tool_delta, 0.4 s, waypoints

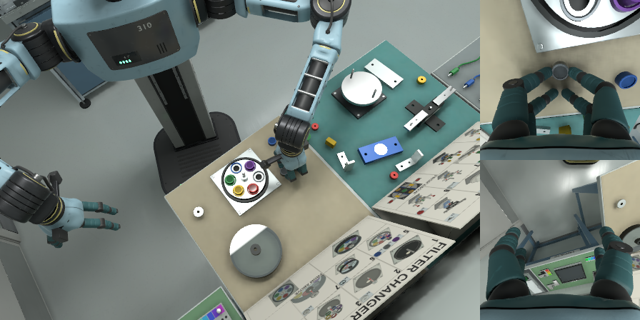R -423 761 190, 0 100 0, 96 0 28, 112, tips 19 -66 131, 19 66 131, -19 66 131, -19 -66 131. L 49 979 405, 0 100 0, -44 0 90, 21, tips 19 19 131, 19 -18 131, -19 -10 128, -19 10 128. Base. Camera 995, -9 91 40, 100 10 0

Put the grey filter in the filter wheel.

R500500500 L519502470500500510484t500488496i500518493m500509496r500492496 B500500500
